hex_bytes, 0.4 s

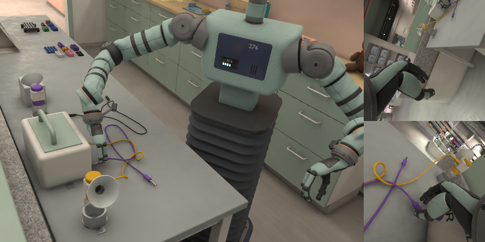R -189 673 869, 5 100 4, 34 2 -94, 24, tips 13 21 104, 17 58 106, 4 58 105. L 402 558 632, -7 94 -33, 94 17 30, 26, tips 13 -20 104, 18 -58 105, 3 -59 105. Base. Camera 708, 6 51 86, 99 -11 0

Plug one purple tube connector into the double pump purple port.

7FC8078D77BD81A823B39800800800800800800800800800800800800800800800AD5800800800800800800800800800800800800
